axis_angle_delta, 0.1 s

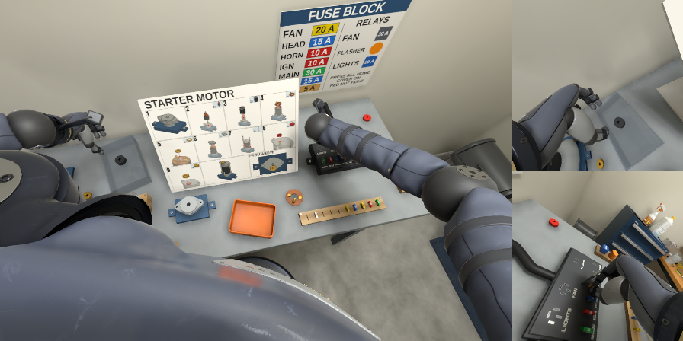R 579 -92 51, 6 -13 -99, 44 -89 14, 0, tips 15 41 124, 16 54 125, 7 45 63, -10 43 56, -22 42 50. L 277 573 160, 0 0 -100, -75 -66 0, 44, tips 15 -17 124, 23 -77 125, 6 -76 125, -10 -40 66, -21 -39 60. Base. Head 23 63. Camera 107 25 708, 42 18 -89, 39 -92 0

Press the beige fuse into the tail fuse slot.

right position: -0.1 0.1 -0.6; rotation: 0.35 0.93 0.07 0.3; thumb: 0.6 3.5 -1.9; index: 0.8 -3.4 -2.1; middle: 0.0 0.0 0.0; ring: 0.0 0.0 0.0; little: 0.1 0.0 0.0
left position: 0.1 0.0 0.0; rotation: 0.16 0.98 0.11 0.1; gripper: 4.4; thumb: 0.0 0.0 0.0; middle: 0.0 0.1 0.0; ring: 0.0 0.0 0.0; little: 0.1 0.0 0.0
base: 0.0 0.0 0.0
head: -0.1 -0.1
